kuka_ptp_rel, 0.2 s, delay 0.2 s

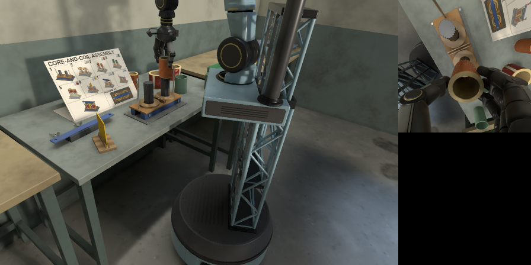R joints 29 8 -6 135 1 36 18, 411 -248 1040, 1 -2 -100, 59 -80 2, 66, tips 0 -43 176, 30 35 177, 0 46 179, -30 35 177. Torso joints 533. Base. Camera 137 994 1394, 4 -85 -53, -99 -10 8

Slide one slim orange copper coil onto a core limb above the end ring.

PTP_REL {A1 2.67, A2 3.07, A3 2.85, A4 0.86, A5 -0.64, A6 -3.97, A7 0.70}
GRIP(51.2)
